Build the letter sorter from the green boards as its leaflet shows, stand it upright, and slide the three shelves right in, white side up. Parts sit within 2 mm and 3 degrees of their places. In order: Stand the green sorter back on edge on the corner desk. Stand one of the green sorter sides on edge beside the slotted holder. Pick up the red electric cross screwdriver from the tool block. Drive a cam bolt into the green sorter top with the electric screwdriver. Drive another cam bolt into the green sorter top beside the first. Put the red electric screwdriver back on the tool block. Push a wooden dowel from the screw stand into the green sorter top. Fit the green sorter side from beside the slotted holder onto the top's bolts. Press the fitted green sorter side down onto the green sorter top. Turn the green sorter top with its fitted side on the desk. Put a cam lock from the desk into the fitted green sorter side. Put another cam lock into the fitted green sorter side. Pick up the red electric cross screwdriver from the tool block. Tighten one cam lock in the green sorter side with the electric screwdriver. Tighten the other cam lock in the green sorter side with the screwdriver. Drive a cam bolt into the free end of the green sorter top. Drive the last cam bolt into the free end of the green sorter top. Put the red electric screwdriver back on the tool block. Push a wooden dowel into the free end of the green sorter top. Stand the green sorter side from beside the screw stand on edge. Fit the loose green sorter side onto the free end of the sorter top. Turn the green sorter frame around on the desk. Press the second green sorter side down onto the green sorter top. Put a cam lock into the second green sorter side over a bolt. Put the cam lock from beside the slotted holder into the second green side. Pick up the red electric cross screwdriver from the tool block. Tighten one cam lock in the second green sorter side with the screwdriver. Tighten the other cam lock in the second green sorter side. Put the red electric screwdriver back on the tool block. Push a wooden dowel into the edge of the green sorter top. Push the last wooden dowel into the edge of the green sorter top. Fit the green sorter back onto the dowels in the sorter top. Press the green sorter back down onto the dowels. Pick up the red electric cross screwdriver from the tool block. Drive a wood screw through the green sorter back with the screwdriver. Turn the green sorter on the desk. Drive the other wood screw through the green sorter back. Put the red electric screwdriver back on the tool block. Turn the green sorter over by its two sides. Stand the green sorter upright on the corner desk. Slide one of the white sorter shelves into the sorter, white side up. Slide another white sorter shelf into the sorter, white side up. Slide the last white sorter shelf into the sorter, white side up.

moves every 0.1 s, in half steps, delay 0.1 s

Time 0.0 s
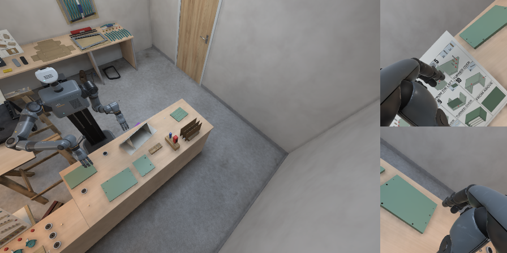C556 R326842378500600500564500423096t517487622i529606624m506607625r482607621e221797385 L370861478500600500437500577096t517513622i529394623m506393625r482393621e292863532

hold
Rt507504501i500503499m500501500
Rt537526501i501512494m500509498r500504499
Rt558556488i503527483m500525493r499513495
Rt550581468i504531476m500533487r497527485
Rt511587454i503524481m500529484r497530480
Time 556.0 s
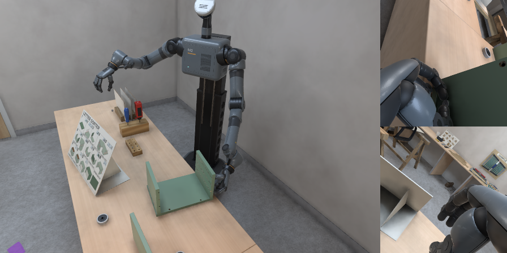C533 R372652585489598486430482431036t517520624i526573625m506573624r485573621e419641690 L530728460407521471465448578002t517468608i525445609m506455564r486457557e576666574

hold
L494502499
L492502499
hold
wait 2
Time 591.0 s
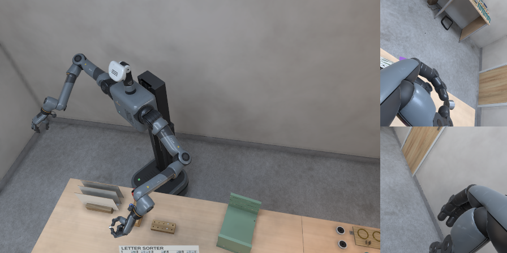C550 R236858547488599493415486448036t517520624i526573625m506573624r485573621e299790644 L394853380403525504490449585002t517469609i525445610m506455566r487458558e481845480

L501500501 B501500585
B500500585
B500500584
B500500582
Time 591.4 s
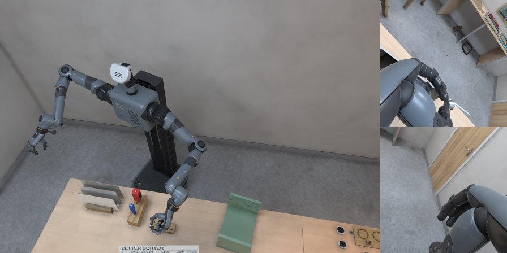C550 R252858499490599490434486426036t517520624i526573625m506573624r485573621e283790605 L451854384407525475465449579002t517469609i525445610m506455566r487458558e508845508

B500500579
B500500577
B500500575
B500500571
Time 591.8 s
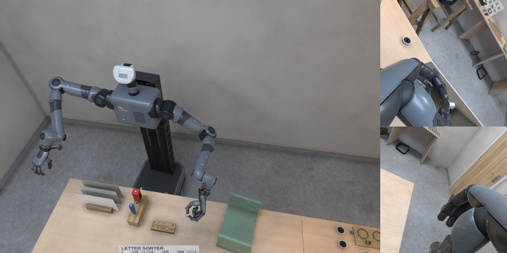C550 R272858467493599488451486414036t517520624i526573625m506573624r485573621e280790582 L491853397414525456449449570002t517469609i525445610m506455566r487458558e518845526

B500500567
B500500563
R499500501 L497498500 B500500559
B500500553
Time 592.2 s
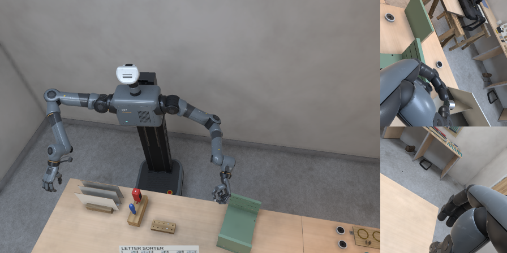C550 R301858439496599486472486405036t517520624i526573625m506573624r485573621e283790550 L530853421426525437435449556002t517469609i525445610m506455566r487458558e527845556

B500500548
R497500500 L499500499 B500500543
B500500538
R499500501 B500500532
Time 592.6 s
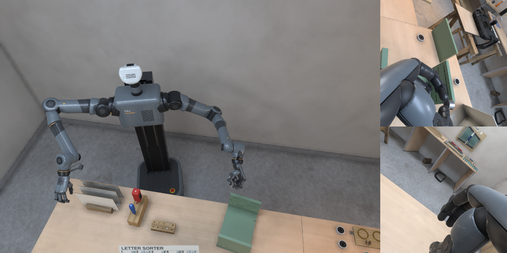C550 R321858425498599486486486402036t517520624i526573625m506573624r485573621e288790533 L551853440436525427427449546002t517469609i525445610m506455566r487458558e529845572

B500500526
R499500501 L499498499 B500500519
B500500513
R496500502 L497500497500502500500 B500500507
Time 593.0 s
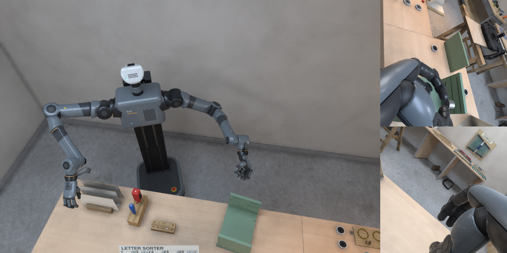C550 R332858419499599486493486401036t517520624i526573625m506573624r485573621e291790526 L560853450442525423424449541002t517469609i525445610m506455566r487458558e529845579

hold
hold
L500500500
R500508500e500508500 L500508500e500508500
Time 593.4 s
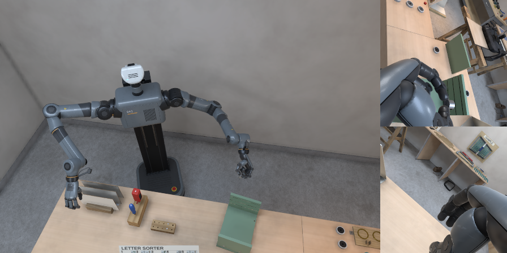C550 R333858418499599486494486401036t517520624i526573625m506573624r485573621e291789525 L561854451442525423424449541002t517469609i525445610m506455566r487458558e529845579

R500524500e500524500 L500524500e500524500
R500540500e500540500 L500540500e500538500
R500548500e499546499 L500548500e499544501
R500550500e499548499 L500550500e497544500
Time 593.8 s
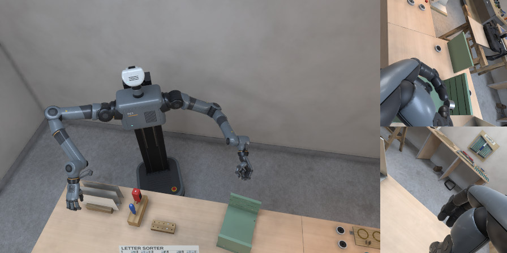C550 R333866418499599486494486401036t517520624i526573625m506573624r485573621e291797525 L561862451441525423424449541002t517468609i525445610m506455566r487458558e529852579

R500542500e499542499 L500544500e499542499
R500538500e500538500 L500536500e500540500
R500532500e501534501 L501532501e501538501
R503520500e501526501 L501520501e503528503
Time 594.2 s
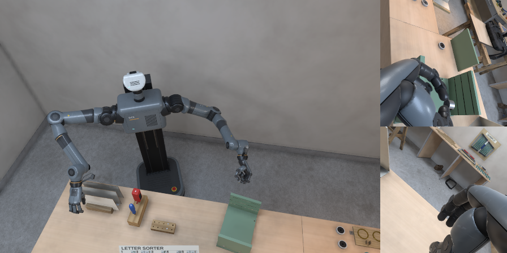C550 R333874418499599486494486401036t517520624i526573625m506573624r485573621e291804525 L561870451441525423424449541002t517468609i525445610m506455566r487458558e529859579

hold
R500500500
hold
hold
